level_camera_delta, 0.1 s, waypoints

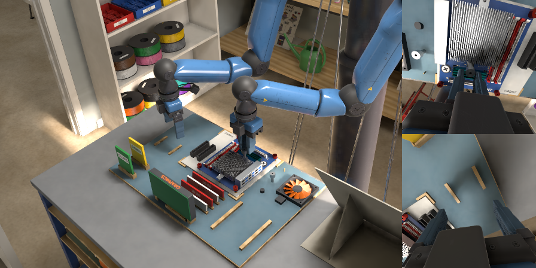R -181 1005 1300, 0 100 0, -42 0 91, 94. L 58 1008 1170, 0 100 0, -71 0 71, 21. Base. Camera 1088, -6 63 78, 100 9 0

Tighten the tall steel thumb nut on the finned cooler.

R501500498500502500500 L482500491501501500500 B500501500
